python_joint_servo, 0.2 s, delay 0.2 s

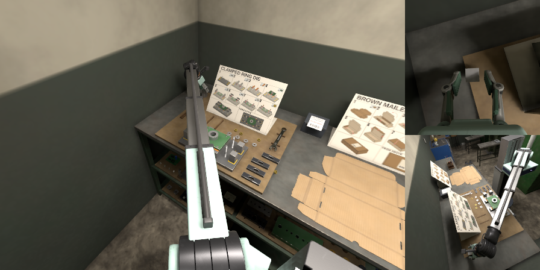R joints 51 89 286 278 -25 -72 -122, 674 -901 81, -12 -49 -86, -97 25 0, 50. Torso joints 658. Base. Camera 1 102 792, 41 -59 -70, -83 -56 0
arm.servo_j([0.881, 1.561, 0.286, 0.278, -0.437, -1.258, -2.130])
arm.gripper.move(0.050)
torso.move(0.658)
base.move(0.000, 0.000, 0.000)

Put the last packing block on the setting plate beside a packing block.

arm.servo_j([0.882, 1.540, 0.286, 0.278, -0.440, -1.237, -2.121])
